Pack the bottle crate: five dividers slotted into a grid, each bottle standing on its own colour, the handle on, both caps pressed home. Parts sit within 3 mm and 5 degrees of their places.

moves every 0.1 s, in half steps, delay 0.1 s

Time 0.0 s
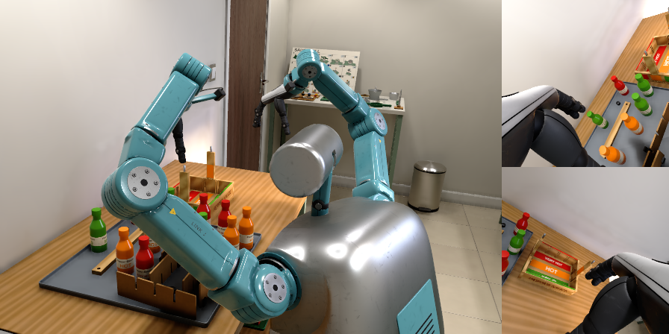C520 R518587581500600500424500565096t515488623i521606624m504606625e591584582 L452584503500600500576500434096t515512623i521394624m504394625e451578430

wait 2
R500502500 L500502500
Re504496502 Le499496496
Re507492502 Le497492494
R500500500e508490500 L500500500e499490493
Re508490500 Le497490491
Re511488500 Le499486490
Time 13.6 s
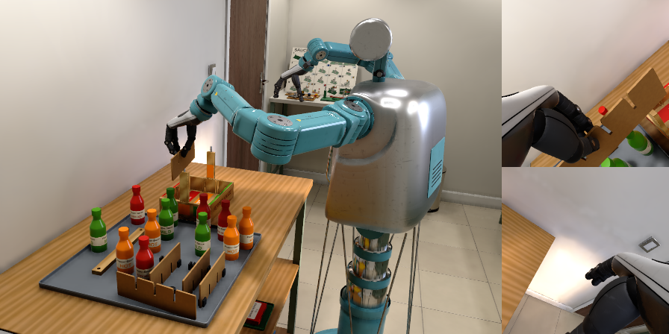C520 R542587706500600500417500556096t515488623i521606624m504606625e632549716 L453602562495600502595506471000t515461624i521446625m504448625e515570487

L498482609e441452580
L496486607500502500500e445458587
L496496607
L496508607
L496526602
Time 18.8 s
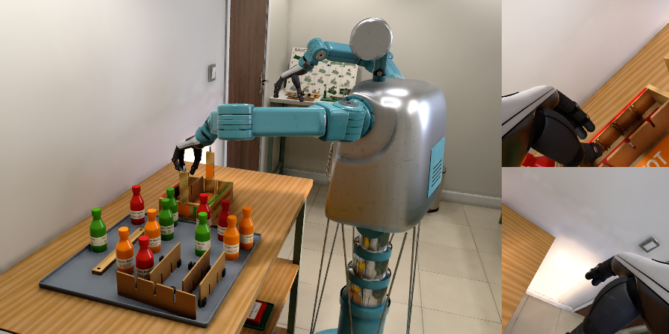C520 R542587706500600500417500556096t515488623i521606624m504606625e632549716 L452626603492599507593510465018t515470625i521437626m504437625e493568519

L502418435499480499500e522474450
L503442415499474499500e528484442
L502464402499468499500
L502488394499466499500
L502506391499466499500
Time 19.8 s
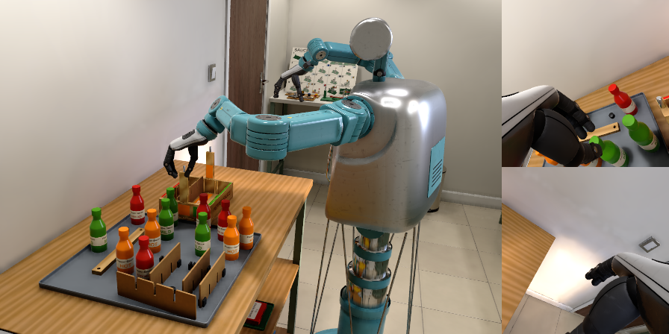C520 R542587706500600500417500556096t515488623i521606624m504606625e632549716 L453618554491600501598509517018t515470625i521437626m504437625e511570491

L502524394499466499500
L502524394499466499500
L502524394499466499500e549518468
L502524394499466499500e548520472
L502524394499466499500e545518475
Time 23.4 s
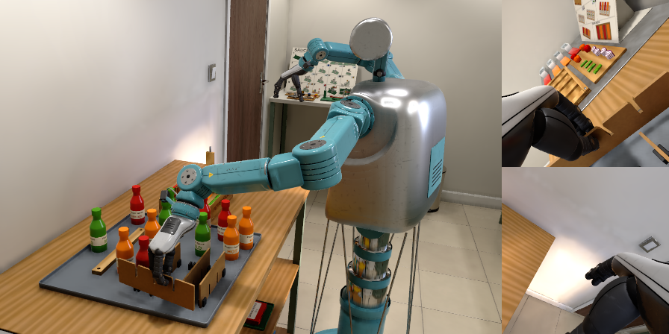C520 R542587706500600500417500556096t515488623i521606624m504606625e632549716 L456642465498600494541507591000t515461624i521447626m504445625e537579474

L501396516500508500500
L502408534500520500500
L502424552501530499500
L505444564500534497500
L505462570499536499500
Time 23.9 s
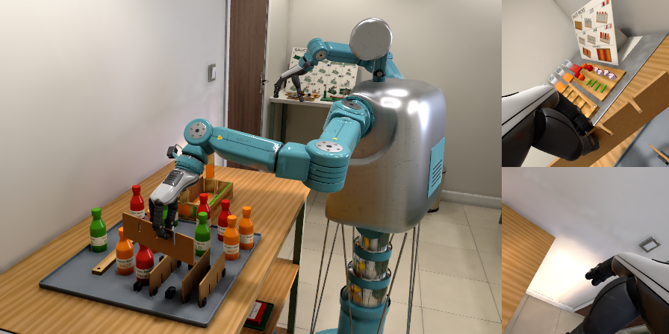C520 R542587706500600500417500556096t515488623i521606624m504606625e632549716 L456617472497600495553506585000t515461624i521447626m504445625e541579473

L505476572500538500500
L505484572501538499500e503506500
L504488575501536499500e500510500
L504494578501536499500
L506498582500538500500
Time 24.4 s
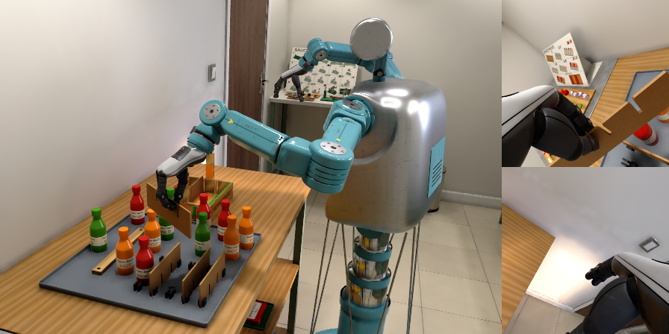C520 R542587706500600500417500556096t515488623i521606624m504606625e632549716 L458610491496600496578506562000t515461624i521447626m504445625e541579472

L505500585500538500500
L507502589503536500500
L507502592503536500500
L506502598501538499500
L506502604501538499500
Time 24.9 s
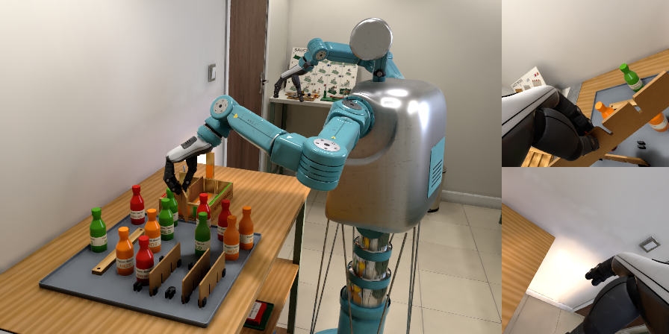C520 R542587706500600500417500556096t515488623i521606624m504606625e632549716 L459610514494600497594506533000t515460624i521447626m504445625e538578474

L506502606501536499500
L508502605500532500500
L506502606500530500500
L507502608501528499500
L507502608501526499500
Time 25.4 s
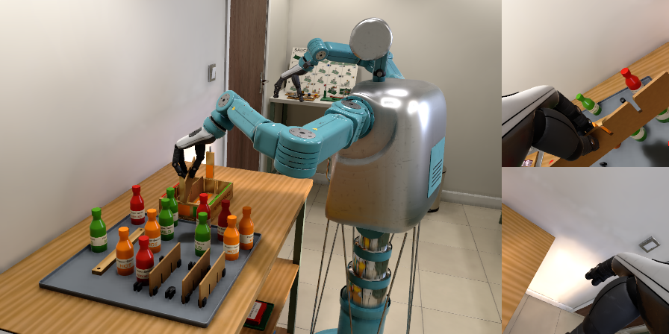C520 R542587706500600500417500556096t515488623i521606624m504606625e632549716 L461611545495600499600505499000t515460624i521447626m504445625e522572482

L507504608500524500500
L507504608501522501500
L507504608503520500500e437476564
L506508606501516499500e438474574
L506516606500514500500e442478581
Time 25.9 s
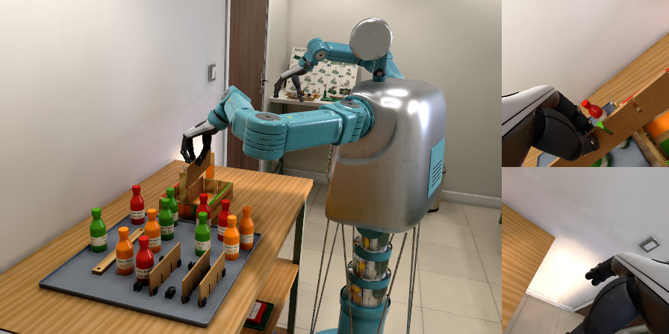C520 R542587706500600500417500556096t515488623i521606624m504606625e632549716 L463612571495600500598505480000t515460624i521447626m504445625e508569494

L508532602500512500500
L507544595500508500500
L506564579500506500500
L505578561
L503576535
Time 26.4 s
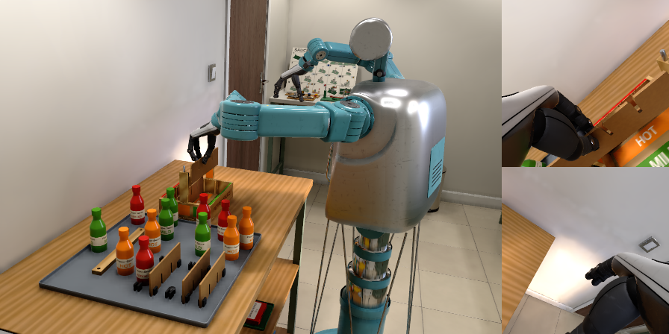C520 R542587706500600500417500556096t515488623i521606624m504606625e632549716 L465622597495600500596504471000t515460624i521447626m504445625e495567516

L501562516
L500536506
hold
hold
hold
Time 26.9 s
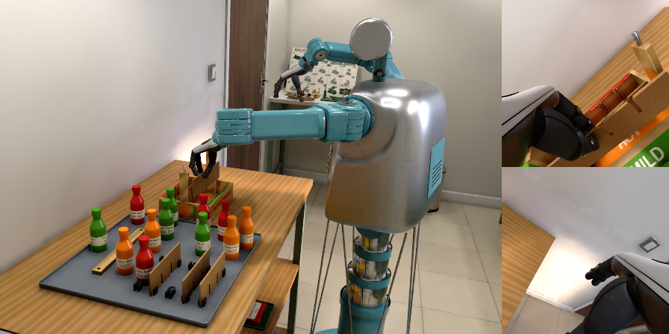C520 R542587706500600500417500556096t515488623i521606624m504606625e632549716 L465635602495600500595505470000t515460624i521447626m504445625e492573522

L499502499501498501500
L497504500503494503500e498496504
L497506500503494503500
L497506503501494501500
L499514501
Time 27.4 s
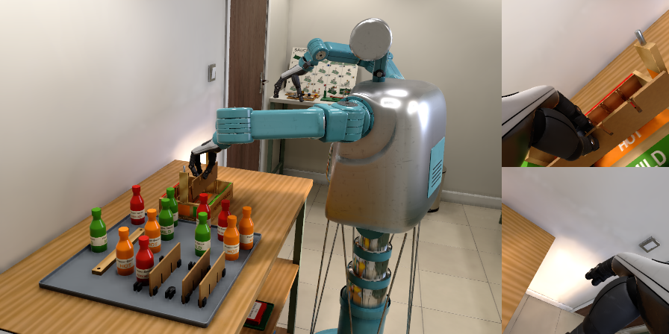C520 R542587706500600500417500556096t515488623i521606624m504606625e632549716 L465636602494600502596507474000t515460624i521447626m504445625e492572523

L500522500
L500526500
L500522500
L500514500
hold
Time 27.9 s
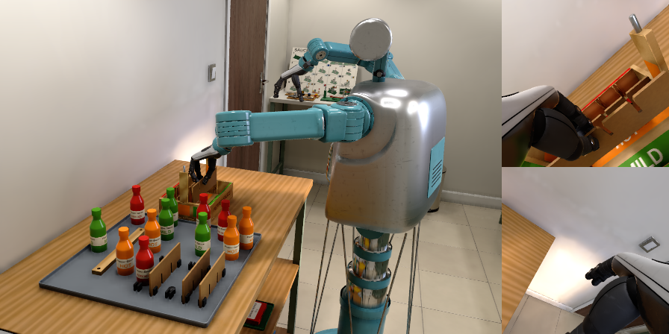C520 R542587706500600500417500556096t515488623i521606624m504606625e632549716 L465641603494600502597507475000t515460624i521447626m504445625e492575524

hold
hold
L500514500
L500528500
L500536500
L500536500500498500500
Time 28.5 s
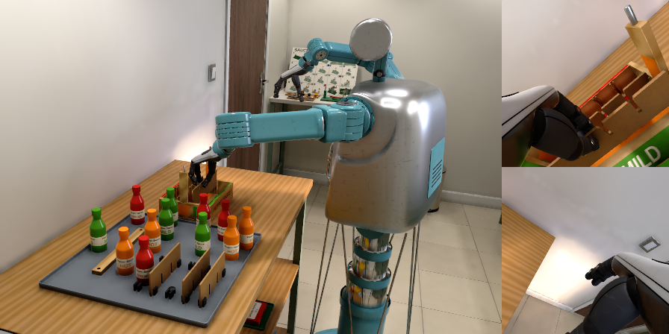C520 R542587706500600500417500556096t515488623i521606624m504606625e632549716 L465644603494600501597507475000t515460624i521447626m504445625e492576525

L500532500
L500524500t502492497i500506498m500502499
L500514500t501497499i500502499m500501499
L500506500t500501500i500499500m500499500
Lt500501500i500499500m500499500
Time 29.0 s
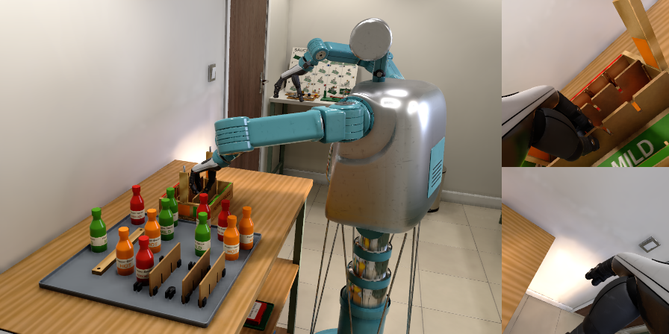C520 R542587706500600500417500556096t515488623i521606624m504606625e632549716 L465651603494600501597507476000t515461624i521447626m504445625e492580526

Lt500502500i500498500m500498500
Lt500502500i500498500m500497500
Lt500505500i500493500m500494500
Lm500496500
Li500496500
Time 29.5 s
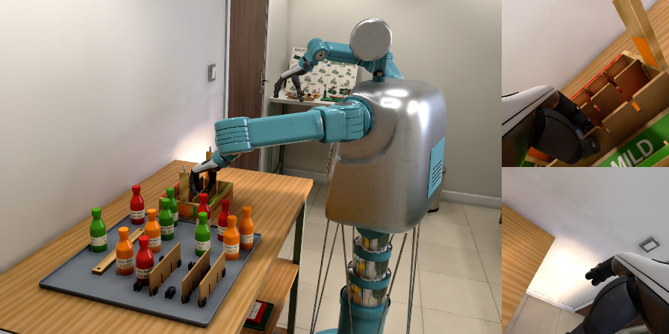C520 R542587706500600500417500556096t515488623i521606624m504606625e632549716 L465651603494600501597507476010t515465624i521441626m504440625e492580526

L500498500
L500482500e499484499
L500458500t500502500i500498500m500498500
L500430497
L500410492
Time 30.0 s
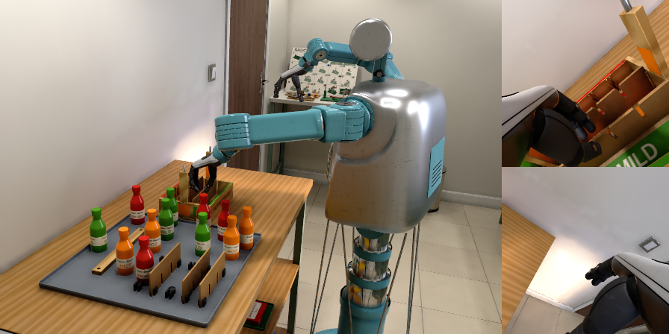C520 R542587706500600500417500556096t515488623i521606624m504606625e632549716 L465645603493600501597507476015t515468624i521438626m504438625e492577526

L501400483
L501400472e514456459
L504408455e522460444
L505418438499502499500
L506442418499502499500
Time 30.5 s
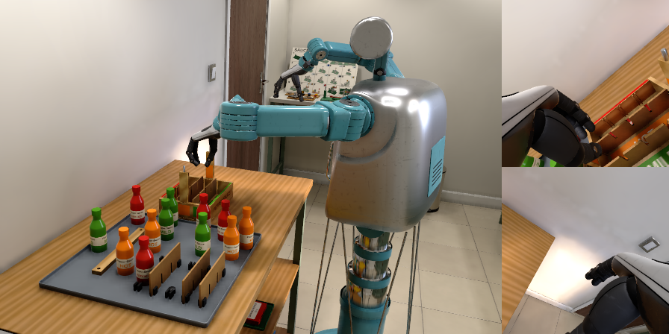C520 R542587706500600500417500556096t515488623i521606624m504606625e632548716 L466618593494600501597507475017t515469624i521437626m504437625e497566512

L505464405
L505488397500502500500
L508504394
L508518394
L507524396499502499500e589532423
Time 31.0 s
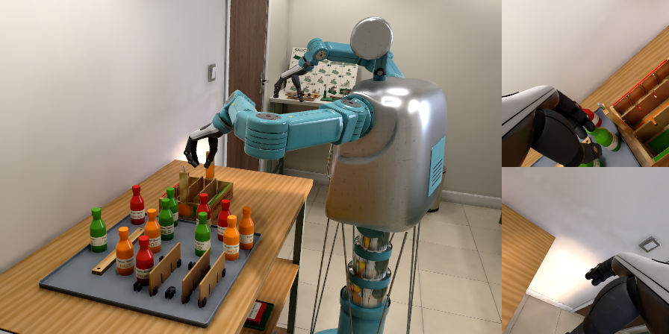C520 R542587706500600500417500556096t515488623i521606624m504606625e632548716 L467615569493600502596507474017t515469624i521437626m504437625e510569492

L507526396e594532434
L506524398e598530441
L506524398500502500500e599526451
L507526396e598522461
L507526396e594518469
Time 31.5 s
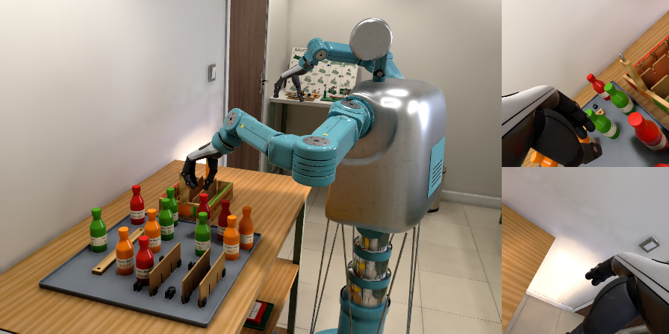C520 R542587706500600500417500556096t515488623i521606624m504606625e632549716 L469621541494600502596507472017t515469624i521437626m504437625e535577475

L507526396e587514479
L507526396500502500500e578510484
L508528397e570504493
L508530397499502499500e560502496
L506532398e550504498
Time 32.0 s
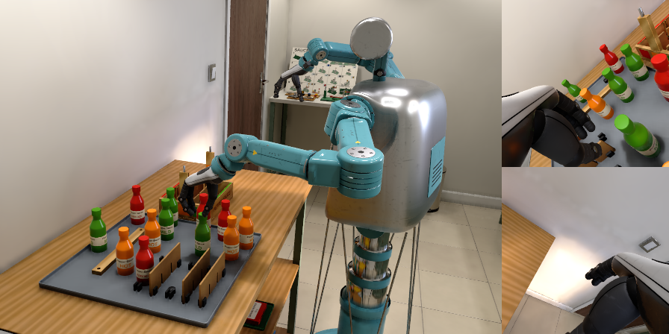C520 R542587706500600500417500556096t515488623i521606624m504606625e632549716 L471629511494600502595506471017t515469624i521437626m504437625e561580469

L505538403500502500500
L505542408
L505546429
L504544455
L501528480
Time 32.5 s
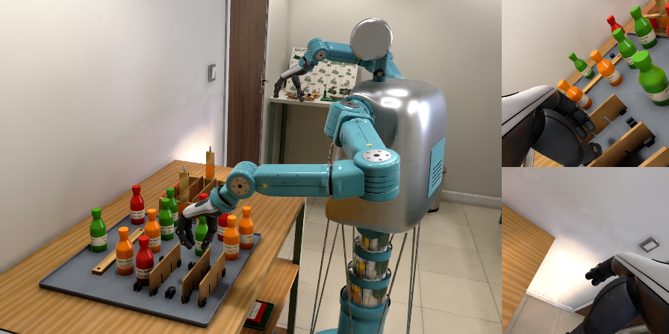C520 R542587706500600500417500556096t515488623i521606624m504606625e632549716 L472639491494600502595506470017t515469624i521437626m504437625e567581469

hold
L500500500
hold
L500502500
L499520501500502500500e497510500
Re501504501 L499538501t500497500i500504500m500502500e494516503
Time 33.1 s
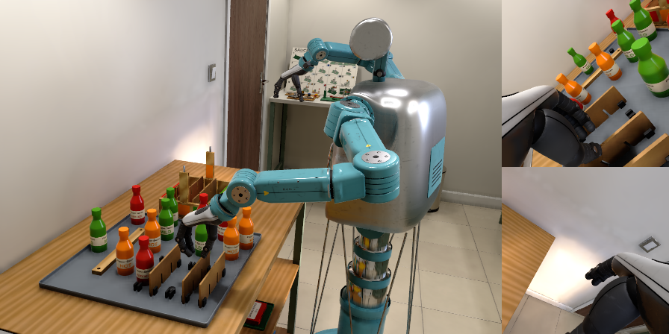C520 R542587706500600500417500556096t515488623i521606624m504606625e632549716 L472642489494600502595506470017t515469624i521437626m504437625e567582469

L500546500t500494500i500506500m500504500e494516503
L500542500i500507499m500504500e491514503
L500528500t500495500i500507499m500505500e496508501
Lt500495500i500506500m500505500
Lt500496500m500505500
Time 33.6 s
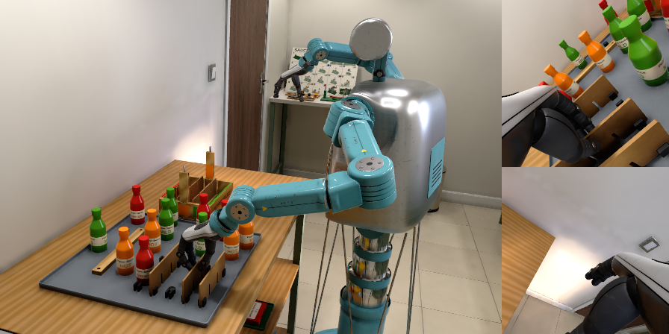C520 R542587706500600500417500556096t515488623i521606624m504606625e632549716 L472652489494600502595506469005t515463624i521445625m504442625e565586470

Lt501500500i499500500m500505500
Lm500505500
Lt501495499i500504499m500500499
L500496500t501489497i500507498m500500499
L500476500t501486495i500509497m500501498
